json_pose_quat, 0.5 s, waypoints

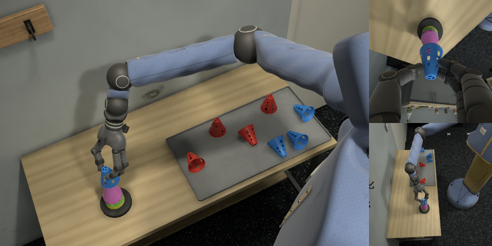R 826 51 236, -1 50 -87, -100 2 3, 31, tips 0 -27 177, 15 27 178, -15 24 178. Base. Camera 55 487 1570, 39 -45 -80, -82 -57 -8
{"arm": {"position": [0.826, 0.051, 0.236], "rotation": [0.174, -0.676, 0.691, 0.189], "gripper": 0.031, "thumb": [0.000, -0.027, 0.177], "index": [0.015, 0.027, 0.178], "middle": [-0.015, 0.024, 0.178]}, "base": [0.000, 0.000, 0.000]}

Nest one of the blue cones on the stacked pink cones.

{"arm": {"position": [0.834, 0.059, 0.230], "rotation": [0.177, -0.675, 0.693, 0.183], "gripper": 0.016, "thumb": [0.000, -0.021, 0.175], "index": [0.015, 0.021, 0.176], "middle": [-0.015, 0.020, 0.176]}}
